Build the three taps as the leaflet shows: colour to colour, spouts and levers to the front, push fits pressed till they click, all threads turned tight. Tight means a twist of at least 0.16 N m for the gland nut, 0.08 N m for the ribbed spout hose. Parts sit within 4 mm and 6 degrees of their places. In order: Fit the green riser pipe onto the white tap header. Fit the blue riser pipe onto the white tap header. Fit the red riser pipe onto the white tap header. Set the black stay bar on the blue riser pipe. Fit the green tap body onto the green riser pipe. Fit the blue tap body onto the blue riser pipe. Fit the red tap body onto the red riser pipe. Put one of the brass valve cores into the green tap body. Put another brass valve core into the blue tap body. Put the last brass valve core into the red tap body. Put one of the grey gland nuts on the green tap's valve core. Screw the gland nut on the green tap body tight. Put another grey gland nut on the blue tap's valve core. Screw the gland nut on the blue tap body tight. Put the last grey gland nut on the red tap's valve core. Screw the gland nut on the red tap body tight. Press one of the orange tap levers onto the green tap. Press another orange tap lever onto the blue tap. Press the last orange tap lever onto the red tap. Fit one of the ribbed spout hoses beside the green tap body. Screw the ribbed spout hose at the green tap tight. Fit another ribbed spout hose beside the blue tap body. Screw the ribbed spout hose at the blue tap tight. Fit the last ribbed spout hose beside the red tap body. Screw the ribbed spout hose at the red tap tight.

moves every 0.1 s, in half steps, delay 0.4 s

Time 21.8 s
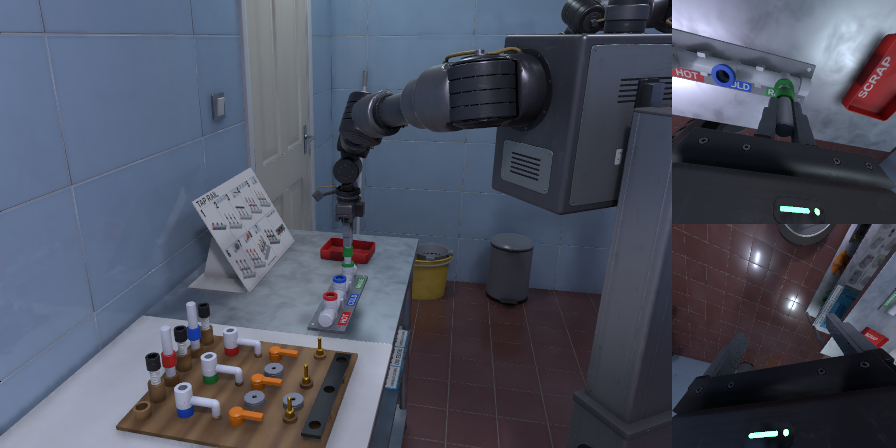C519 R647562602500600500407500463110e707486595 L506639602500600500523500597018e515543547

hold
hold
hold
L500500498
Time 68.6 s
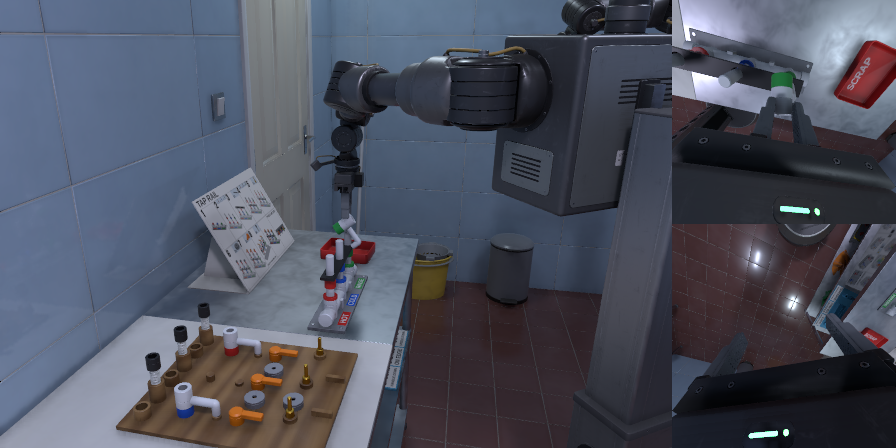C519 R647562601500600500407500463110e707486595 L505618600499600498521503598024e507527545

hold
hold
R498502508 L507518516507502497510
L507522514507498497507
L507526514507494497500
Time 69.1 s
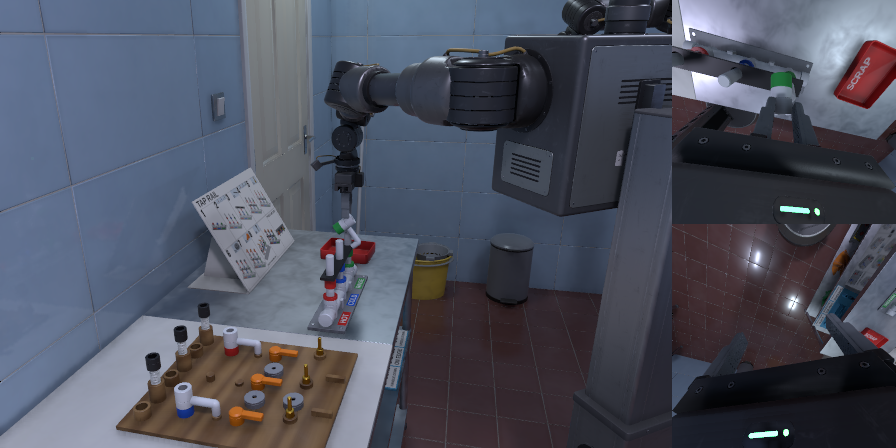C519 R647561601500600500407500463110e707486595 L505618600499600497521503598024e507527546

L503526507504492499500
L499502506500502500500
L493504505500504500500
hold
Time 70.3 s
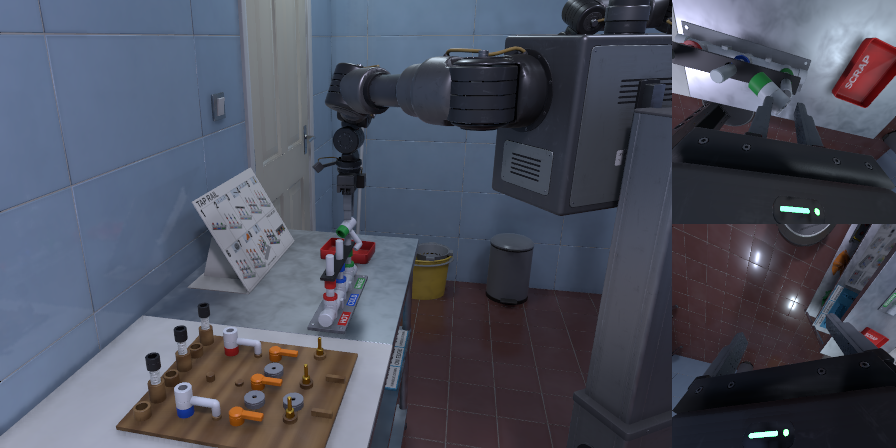C519 R647562601500600500407500463110e707486595 L507619601500600498519502598031e507528546

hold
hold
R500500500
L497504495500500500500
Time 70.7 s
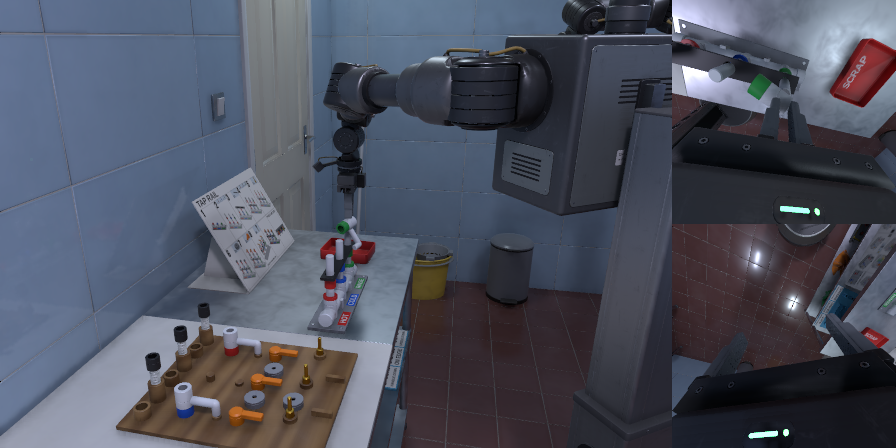C519 R647562601500600500407500463110e707486595 L507619602500600500519500598005e506528545

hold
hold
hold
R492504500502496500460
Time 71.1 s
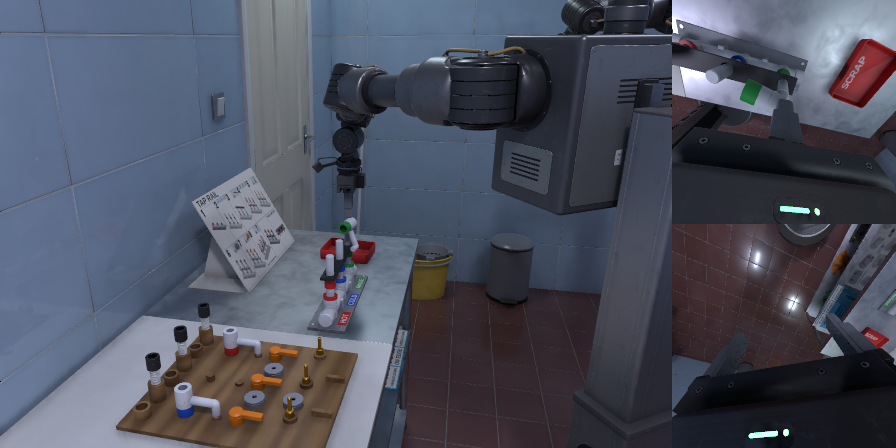C519 R647562602500600500407500463110e707486595 L507619603500600500519500598000e506528545

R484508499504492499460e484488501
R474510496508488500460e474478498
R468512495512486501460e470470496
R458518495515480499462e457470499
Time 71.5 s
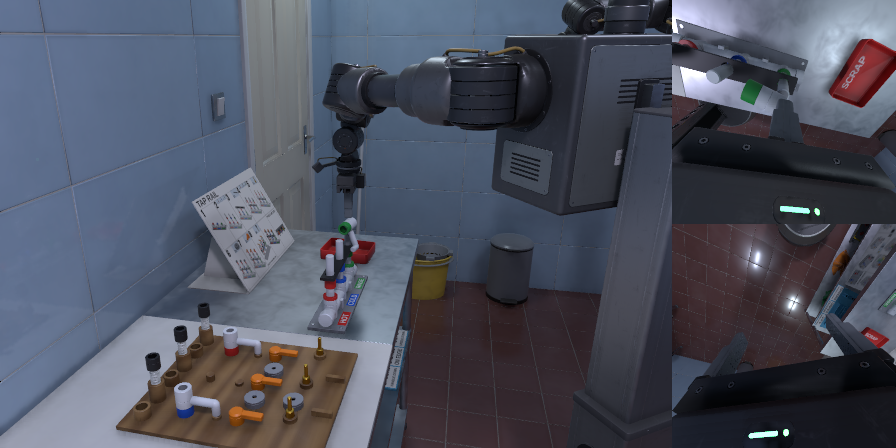C519 R647562602500600500407500463110e707486595 L507619602500600501519499598000e506528545

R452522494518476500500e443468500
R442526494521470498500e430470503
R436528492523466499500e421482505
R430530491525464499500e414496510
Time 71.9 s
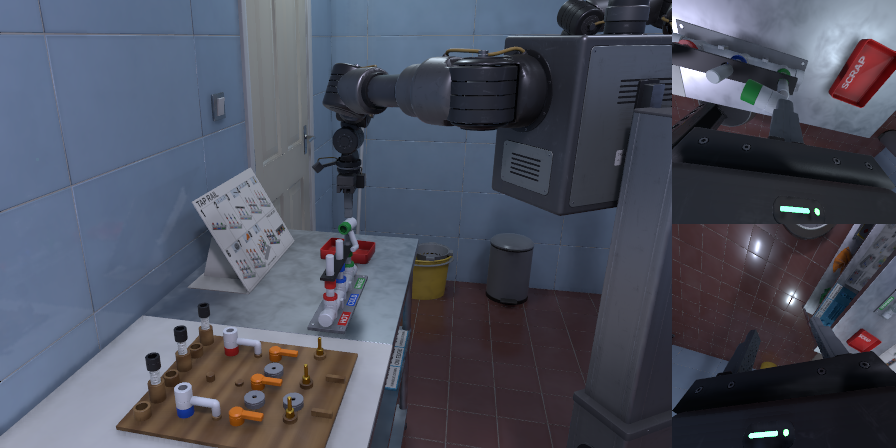C519 R643564601500600506411503455064e703482595 L507619602500600501519499598000e506528545

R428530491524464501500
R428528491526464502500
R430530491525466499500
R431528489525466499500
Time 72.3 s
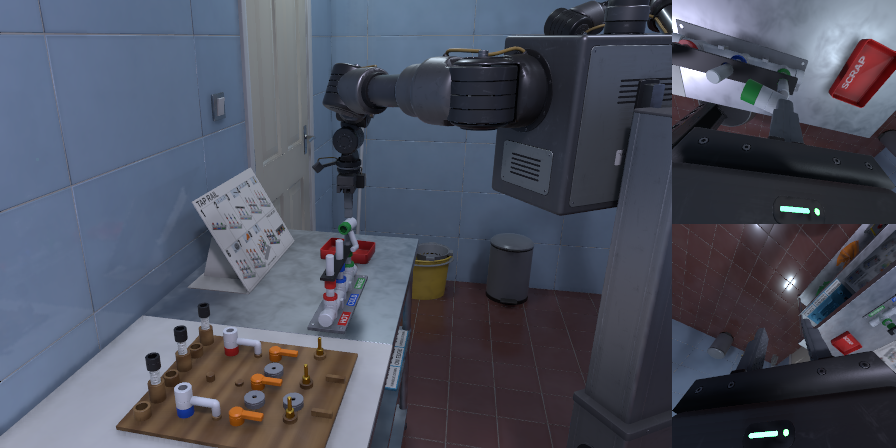C519 R632569599498598520422511439048e689477595 L507619602500600501519499598000e506528545

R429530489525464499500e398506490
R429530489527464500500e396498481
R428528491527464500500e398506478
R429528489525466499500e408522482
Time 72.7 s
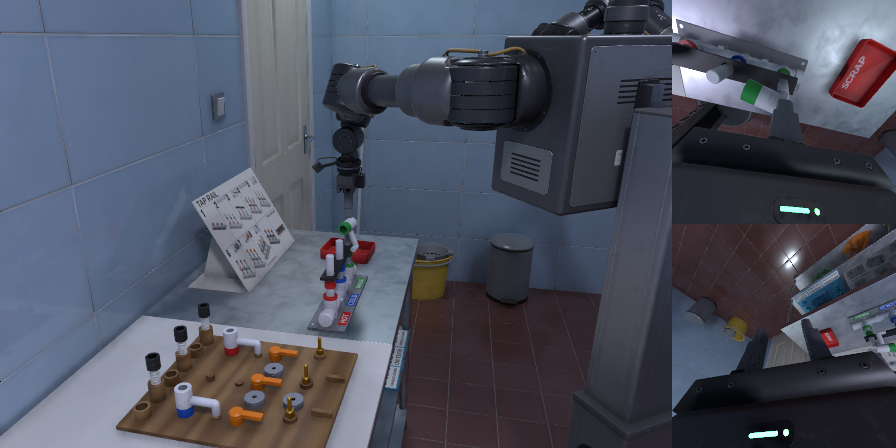C519 R618575598492593535438523425048e672479597 L507619602500600501519499598000e506528545

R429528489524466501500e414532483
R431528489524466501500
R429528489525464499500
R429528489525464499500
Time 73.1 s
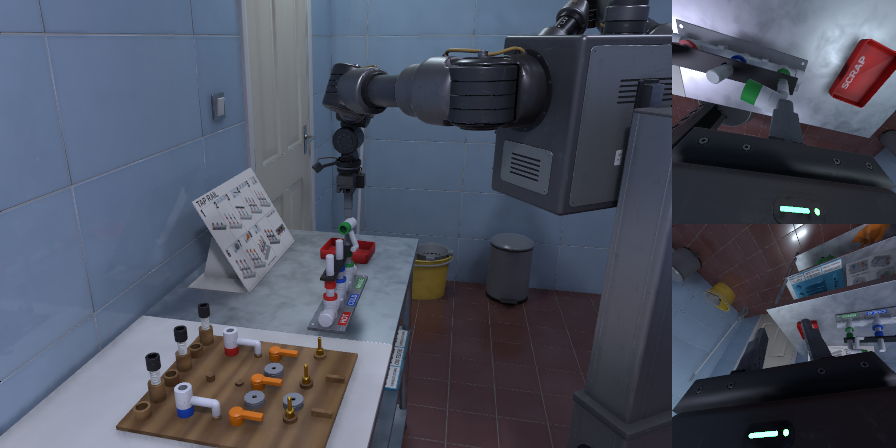C519 R604581595482586548458537417048e652480594 L507619602500600501519499598000e506528545

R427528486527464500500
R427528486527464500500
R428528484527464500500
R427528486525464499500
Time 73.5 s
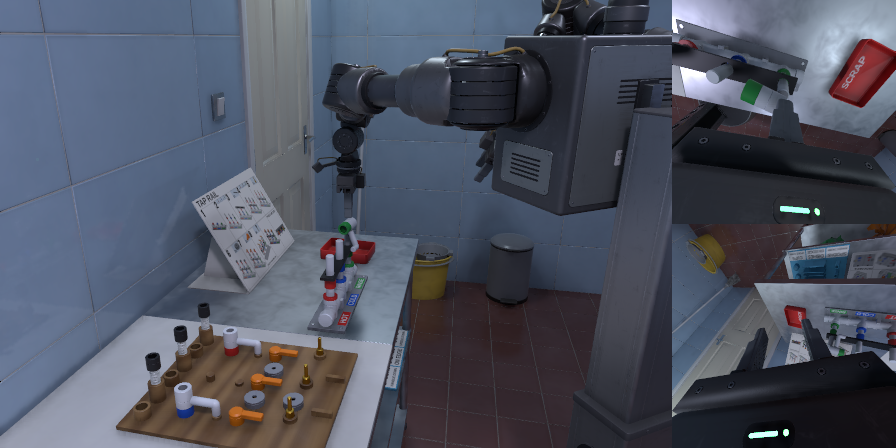C519 R592586593471579555475549416048e635487591 L507619602500600501519499598000e506528545

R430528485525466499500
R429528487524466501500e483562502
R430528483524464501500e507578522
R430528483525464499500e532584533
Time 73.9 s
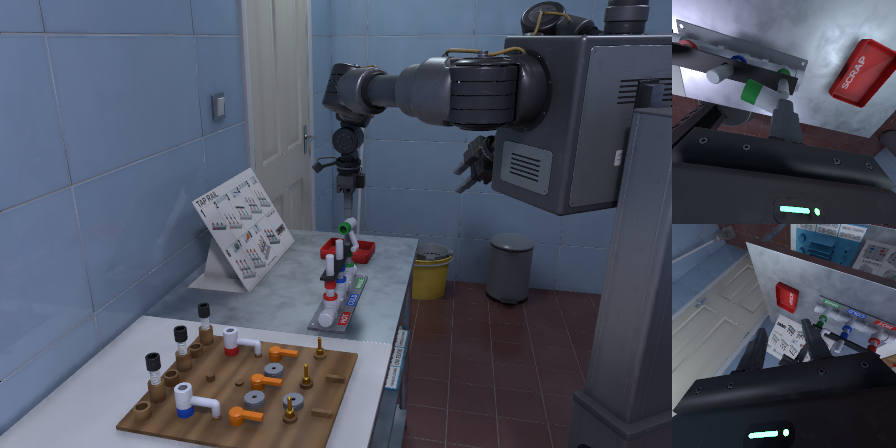C519 R576592590456567559497565424048e623497587 L507619602500600501519499598000e506528545

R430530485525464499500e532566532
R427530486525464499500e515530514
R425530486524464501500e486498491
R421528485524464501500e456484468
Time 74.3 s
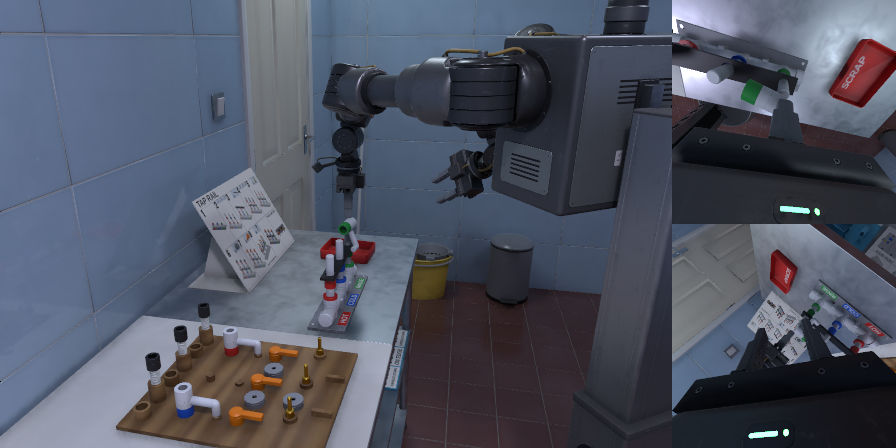C519 R564597587444559558512575435048e619509587 L507619602500600501519499598000e506528545

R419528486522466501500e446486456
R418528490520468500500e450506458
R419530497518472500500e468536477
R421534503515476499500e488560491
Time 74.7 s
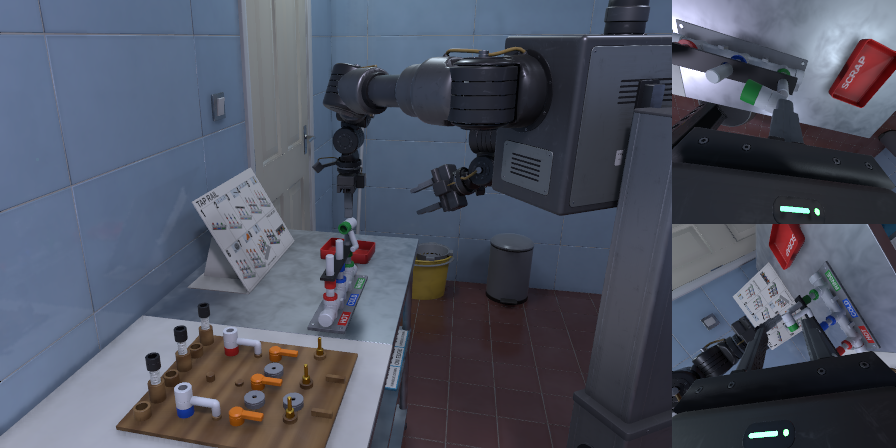C519 R549604584430549552527586456048e622518590 L507619603500600500519500598000e506528545

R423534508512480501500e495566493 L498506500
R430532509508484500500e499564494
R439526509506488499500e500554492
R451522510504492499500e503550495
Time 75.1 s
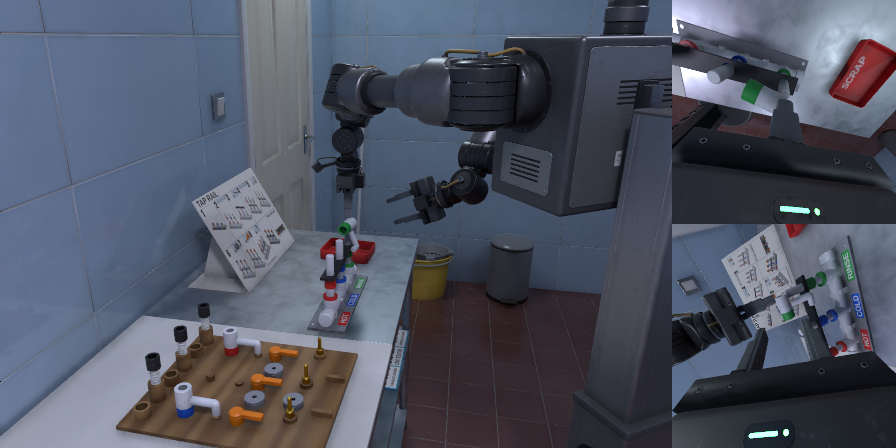C519 R535609582421543545533590473048e613520582 L507619602500600501519499598000e506528545

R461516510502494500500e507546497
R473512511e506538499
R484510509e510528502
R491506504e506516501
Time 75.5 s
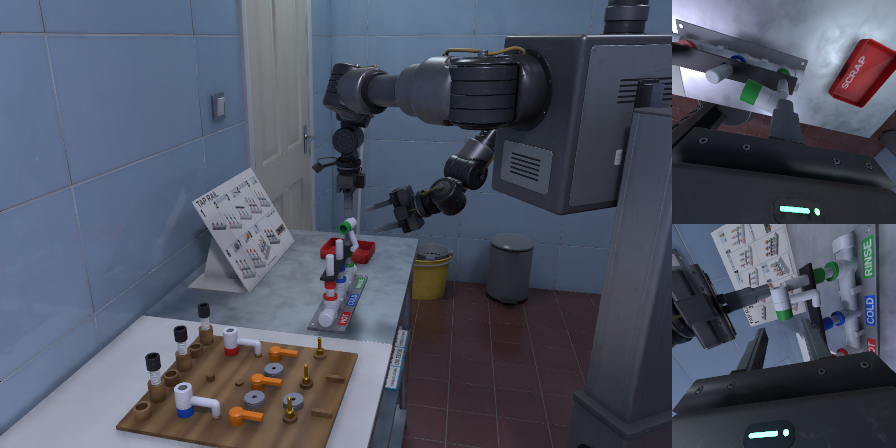C519 R520615584417540539537592484048e612532581 L507619602500600501519499598000e506528545

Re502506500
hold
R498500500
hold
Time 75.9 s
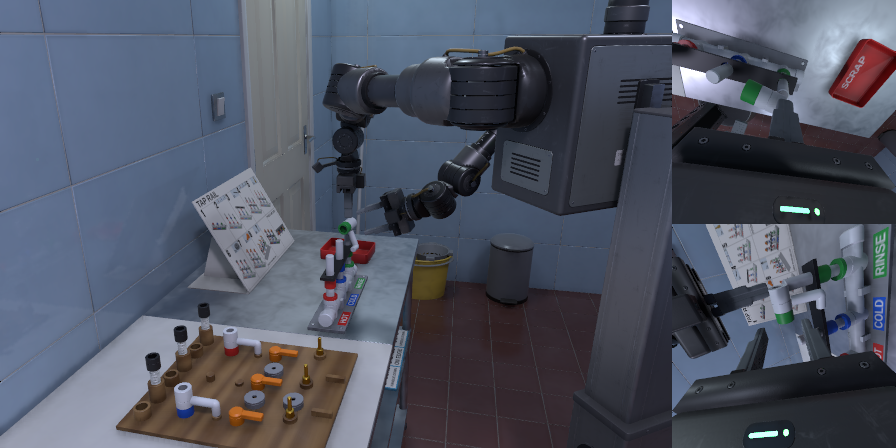C519 R515618586416539537537592485048e613540581 L507619602500600501519499598000e506528545

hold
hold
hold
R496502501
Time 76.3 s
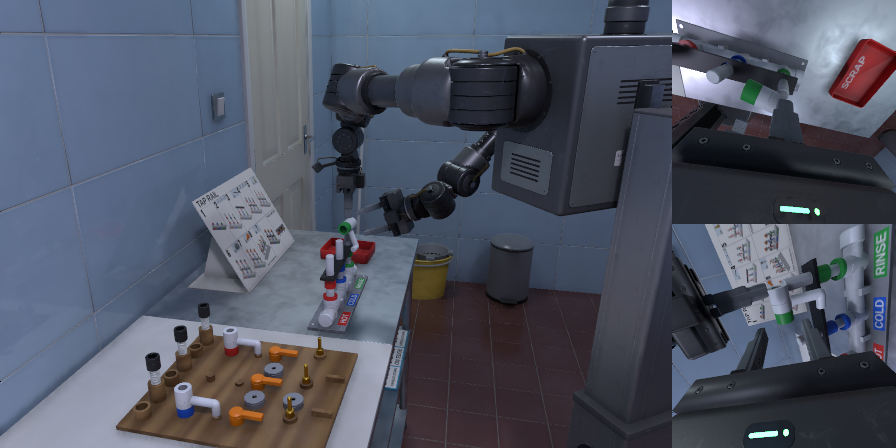C519 R515618586416539537537592485048e613541581 L507619602500600501519499598000e506528545

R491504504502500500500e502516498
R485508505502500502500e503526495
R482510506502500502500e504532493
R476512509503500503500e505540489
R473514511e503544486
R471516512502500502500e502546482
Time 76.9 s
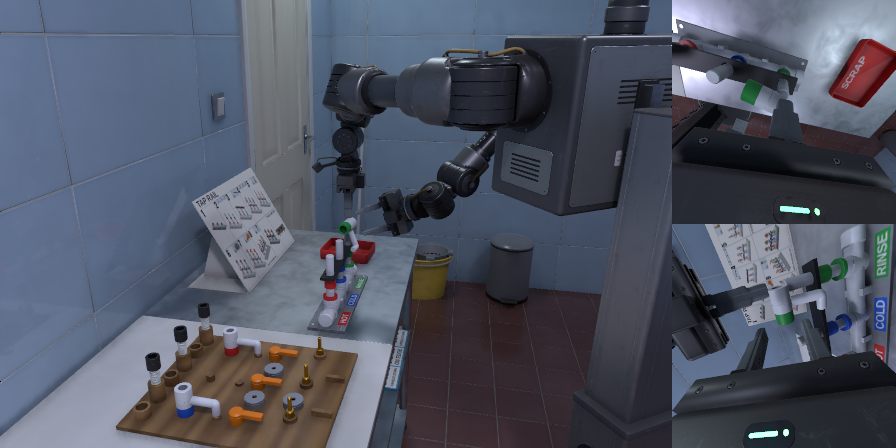C519 R514618586416539537536592486048e613542580 L507619602500600501519499598000e506528545

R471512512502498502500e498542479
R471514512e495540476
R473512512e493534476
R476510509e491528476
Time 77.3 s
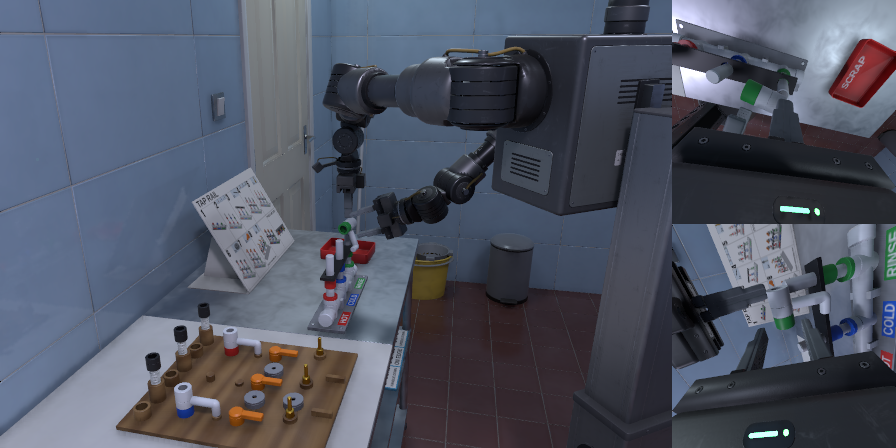C519 R511620588415537538535593487048e614549578 L507619602500600501519499598000e506528545

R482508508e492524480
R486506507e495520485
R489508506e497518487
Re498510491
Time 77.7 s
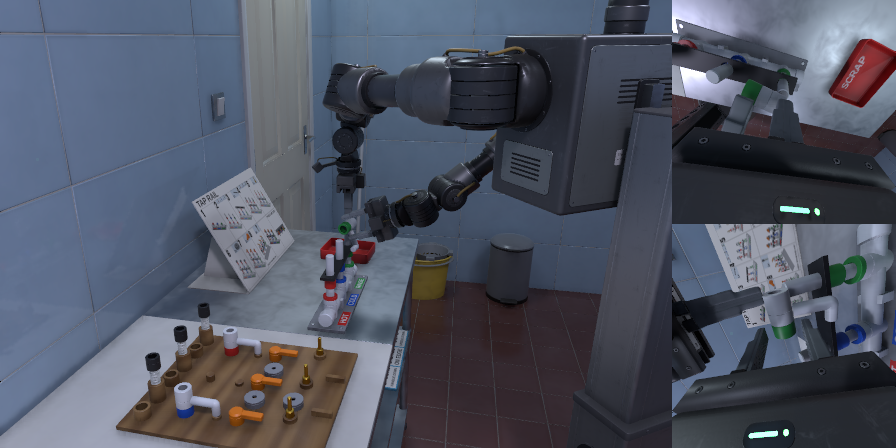C519 R504623590415536537534593488048e613557574 L507619602500600501519499598000e506528545

hold
hold
hold
R500500500500502500460
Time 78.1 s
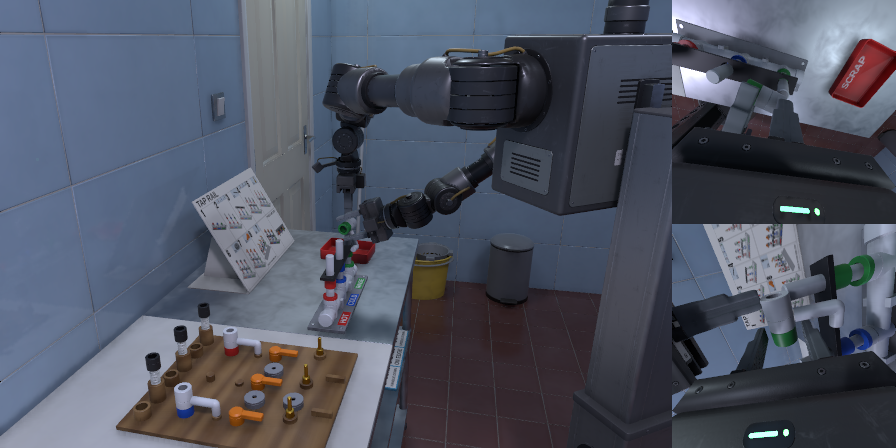C519 R501624592415536537534593488048e612561570 L507619602500600501519499598000e506528545

R500500500500502500460
R500500500500500500460
R500500502500500500468
hold
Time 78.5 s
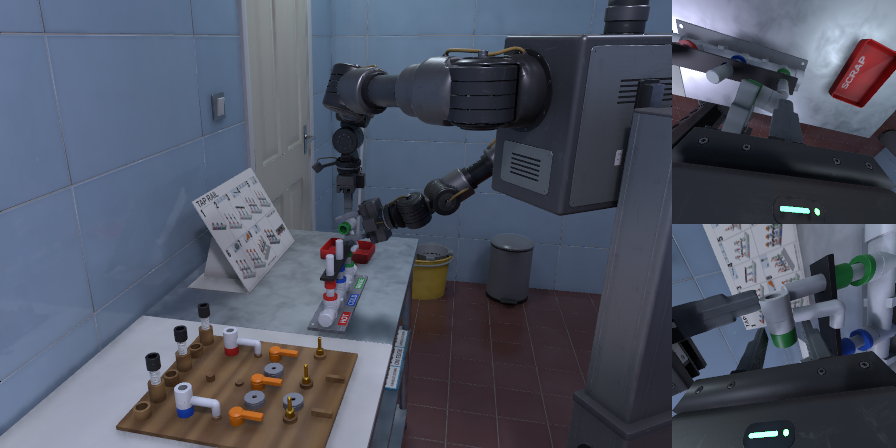C519 R501624592415536537534593488048e612561570 L507619602500600501519499598000e506528545

hold
hold
hold
hold
hold
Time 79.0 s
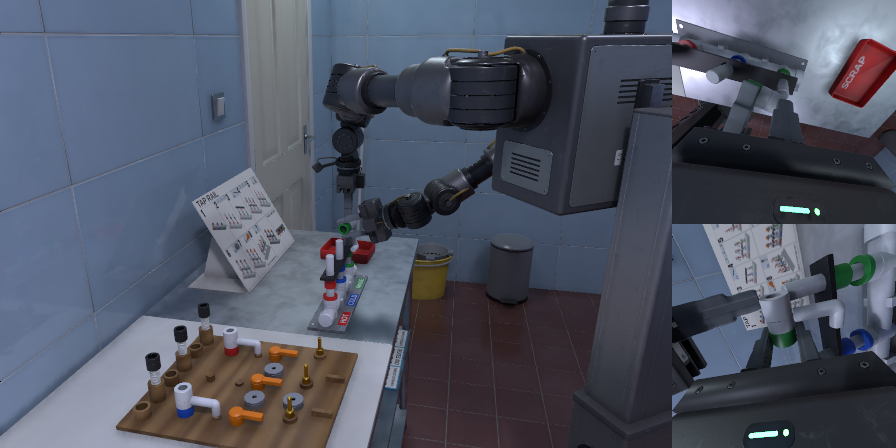C519 R501624592415536538534593488031e612561570 L507619602500600501519499598000e506528545

R498502502
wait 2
L498496500498500500537
L498484502
L501466504500498500500
R502500500 L503454505500494502500
R509500498 L509448504500486500500
